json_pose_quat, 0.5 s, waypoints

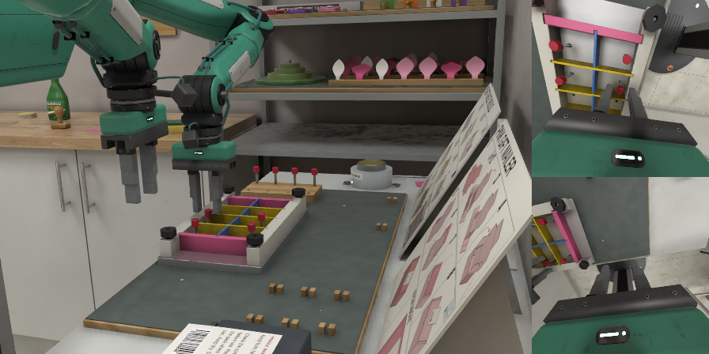R 361 -60 999, 0 0 -100, 0 -100 0, 40. L 359 173 902, 0 -2 -100, -100 0 0, 30. Base. Camera 800 -799 1231, -31 92 -25, 95 31 -4
{"right": {"position": [0.361, -0.060, 0.999], "rotation": [0.002, -1.000, 0.000, 0.000], "gripper": 0.040}, "left": {"position": [0.359, 0.173, 0.902], "rotation": [0.006, 0.706, -0.708, 0.007], "gripper": 0.030}, "base": [0.000, 0.000, 0.000]}

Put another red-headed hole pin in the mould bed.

{"right": {"position": [0.360, -0.059, 0.999]}, "left": {"position": [0.425, 0.349, 0.919], "rotation": [0.001, 0.707, -0.708, 0.006], "gripper": 0.027}}
